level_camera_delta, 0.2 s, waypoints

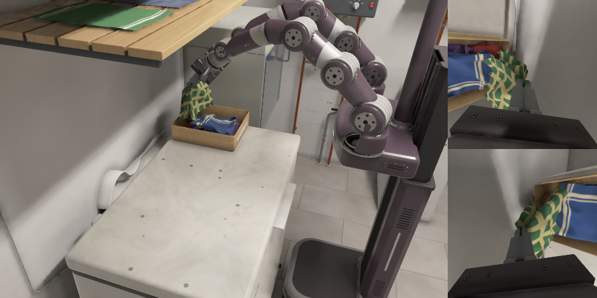R -76 566 1438, -66 74 7, 71 66 -24, 2. L -110 565 1332, -56 74 38, -71 -66 24, 4. Base. Camera 812, 1 54 84, 100 -2 0

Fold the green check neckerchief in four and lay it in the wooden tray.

R493500502501500502498 L493498503501500502502 B500500500
